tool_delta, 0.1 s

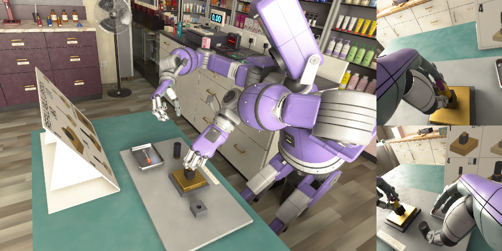R -27 421 756, 47 71 -53, -75 -1 -66, 42, tips 15 18 124, 24 75 126, 6 76 125, -10 40 66. L 51 476 563, -23 97 9, 54 5 84, 6, tips 16 -35 123, 24 -64 126, 5 -48 119, -10 -43 56. Base. Camera 566, 4 52 85, 100 -8 0

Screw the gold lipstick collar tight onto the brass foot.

R499500500500500500499t500500500m500500500r500500500 L500497502486503555494t503485495i497518493m500500500r500501500 B500500500
